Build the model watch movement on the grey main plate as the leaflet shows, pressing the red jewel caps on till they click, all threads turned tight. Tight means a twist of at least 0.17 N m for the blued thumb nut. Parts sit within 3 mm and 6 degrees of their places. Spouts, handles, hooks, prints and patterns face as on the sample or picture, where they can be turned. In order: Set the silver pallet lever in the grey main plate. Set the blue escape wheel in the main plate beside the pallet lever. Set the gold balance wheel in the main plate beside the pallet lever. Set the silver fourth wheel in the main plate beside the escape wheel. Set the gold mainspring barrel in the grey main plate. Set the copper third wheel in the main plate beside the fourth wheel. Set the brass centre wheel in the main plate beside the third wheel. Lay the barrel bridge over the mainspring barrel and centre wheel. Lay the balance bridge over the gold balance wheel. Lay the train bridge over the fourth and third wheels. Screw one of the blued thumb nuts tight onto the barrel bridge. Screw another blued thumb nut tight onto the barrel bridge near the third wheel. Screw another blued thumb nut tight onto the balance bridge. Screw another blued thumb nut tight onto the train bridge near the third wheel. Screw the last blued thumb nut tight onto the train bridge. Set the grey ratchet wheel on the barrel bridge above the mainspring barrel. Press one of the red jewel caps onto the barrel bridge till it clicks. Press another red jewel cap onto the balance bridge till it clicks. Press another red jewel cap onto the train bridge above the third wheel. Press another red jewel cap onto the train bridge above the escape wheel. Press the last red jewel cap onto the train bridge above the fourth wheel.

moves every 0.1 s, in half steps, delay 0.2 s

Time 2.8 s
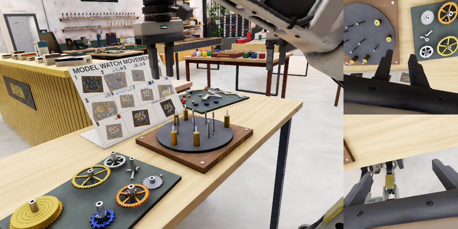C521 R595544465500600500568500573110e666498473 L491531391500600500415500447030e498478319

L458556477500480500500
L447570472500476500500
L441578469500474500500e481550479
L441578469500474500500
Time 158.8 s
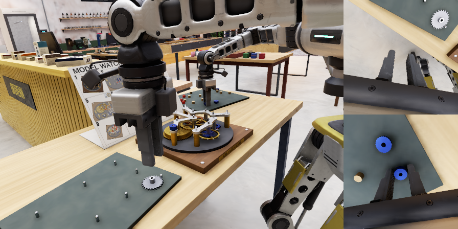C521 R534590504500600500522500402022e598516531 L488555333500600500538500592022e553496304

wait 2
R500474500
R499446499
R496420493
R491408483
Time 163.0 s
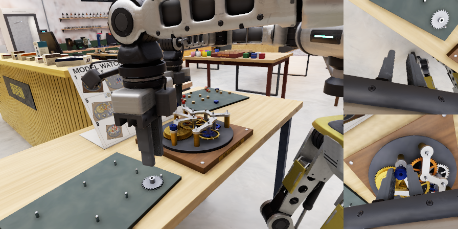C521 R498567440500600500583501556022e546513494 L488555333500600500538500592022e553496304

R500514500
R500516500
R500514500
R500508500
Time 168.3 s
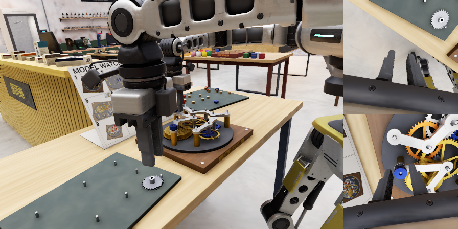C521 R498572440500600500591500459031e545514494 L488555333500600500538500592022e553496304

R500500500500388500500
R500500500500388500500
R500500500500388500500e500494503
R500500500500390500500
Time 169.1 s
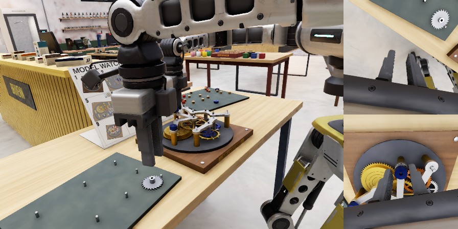C521 R498572440500600500533500595031e545514494 L488555333500600500538500592022e553496304

R500500500501388499500
R500500500501396499500
R499500499500436500500
R500500500500476500500
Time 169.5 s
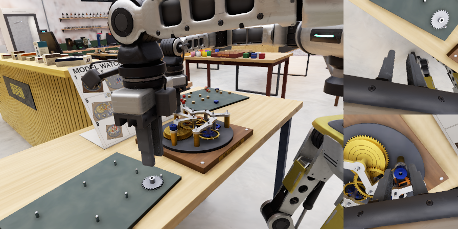C521 R498572440500600500452500588031e545514494 L488555333500600500538500592022e553496304

R500500500500496500500
R500500500500500500470
hold
hold
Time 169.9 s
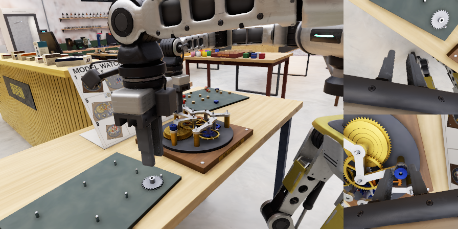C521 R498572440500600500436500577031e545514494 L488555333500600500538500592022e553496304

hold
R500500500500508500500
R500500500500546500500
R500500500500588500500
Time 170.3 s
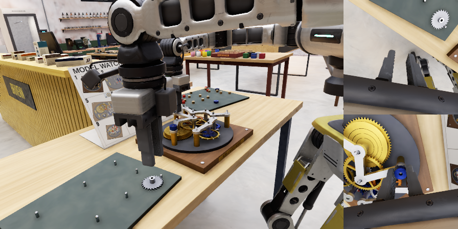C521 R498572440500600500437500577020e545514494 L488555333500600500538500592022e553496304

R500500500500608500500e500494503
R500500500500612500500
R500500500500612500500
R500500500500612500500
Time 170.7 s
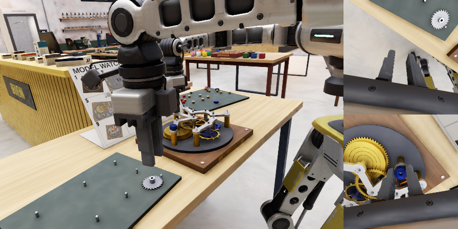C521 R498572440500600500495500600020e545514494 L488555333500600500538500592022e553496304

R500500500500612500500
R500500500500612500500
R500500500500610500500
R500500500500610500500e500494503
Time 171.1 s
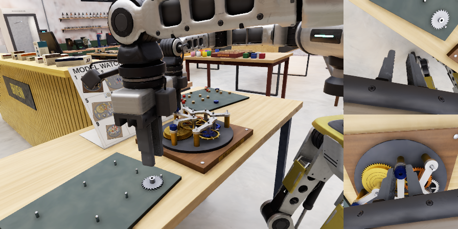C521 R498572440500600500571500571020e545514494 L488555333500600500538500592022e553496304

R500500500500612500500
R500500500500612500500
R500500500500612500500
R500500500500612500500
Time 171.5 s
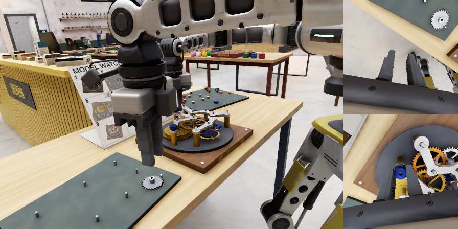C521 R498572440500600500599500485020e545514494 L488555333500600500538500592022e553496304

R500500500500612500500
R500500500500612500500
R500500500500610500500e500494500 Le500502500
R500500500500610500500
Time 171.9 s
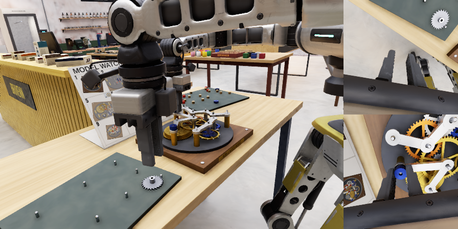C521 R498572440500600500555500417020e545514494 L488555333500600500538500592022e553496304

R500500500500612500500
R500500500500612500500
R500500500500612500500
R501500499500612500500
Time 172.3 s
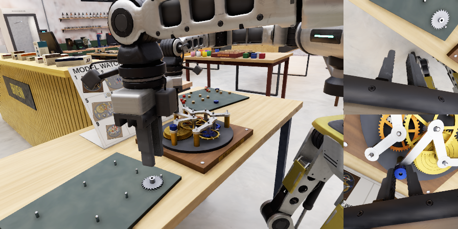C521 R497572440500600500486500401020e545514494 L488555333500600500538500592022e553496304

R501500499500612500500
R501500499500610500500e499496499
R501500499500610500500
R500500500500612500500
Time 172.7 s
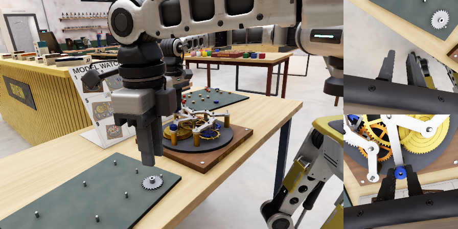C521 R498572440500600500417500444020e545514494 L488555333500600500538500592022e553496304

R500500500500612500500
R500500500500604500500
R500500500500566500500
R500500500500524500500
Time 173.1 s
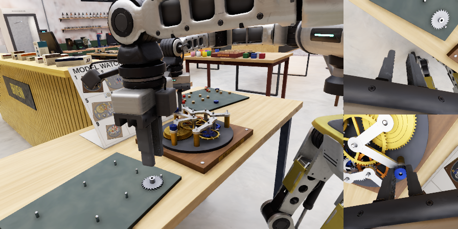C521 R498572440500600500402500522020e545514494 L488555333500600500538500592022e553496304

hold
hold
R500500500500500500510
hold
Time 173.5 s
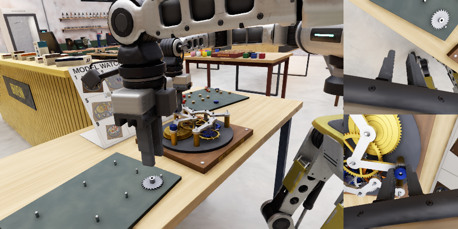C521 R498572440500600500409500541020e545514494 L488555333500600500538500592022e553496304

hold
hold
R500500500500476500500
R500500500500432500500e500494500 Le501500501
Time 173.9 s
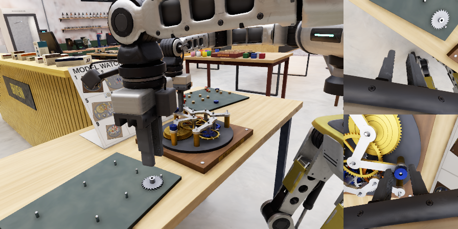C521 R498572440500600500409500541030e545514494 L488555333500600500538500592022e553496304

R500500500500400500500
R500498500500390500500
R500498500500388500500
R500500500500388500500
